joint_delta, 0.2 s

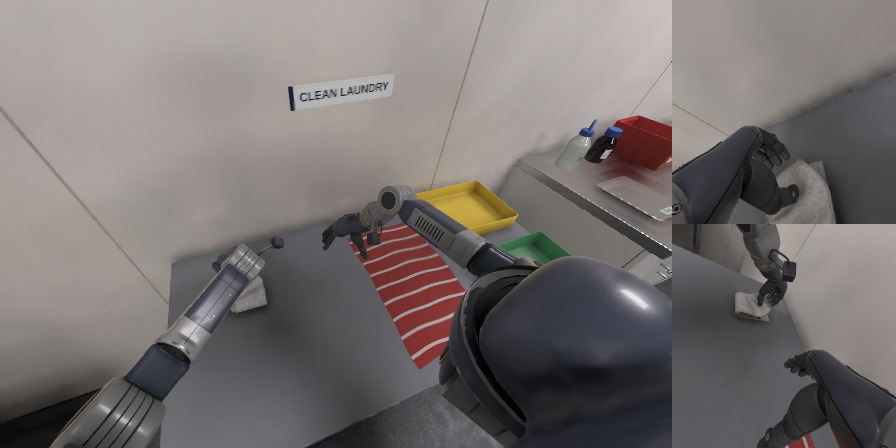R joints 74 58 -83 81 80 -60 -40, 511 -335 107, 0 0 -100, 78 63 0, 96, tips 15 -12 123, 21 106 124, 4 106 125, -12 107 122, -28 104 102. L joints -15 53 -55 42 0 -62 72, 638 -57 48, 10 2 -99, -98 -18 -11, 36, tips 14 -21 124, 21 -72 125, 4 -72 125, -12 -73 122, -28 -75 109. Torso joints 641. Base. Head -32 44. Camera 103 -46 705, 60 -38 -70, -53 -85 0

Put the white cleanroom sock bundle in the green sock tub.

R500500500500500500500499t499501500i500500500m500499500r500500500l501500501 L496526514490520491473511t501505500i500495500m500495500r500495500l500495500 B500500500
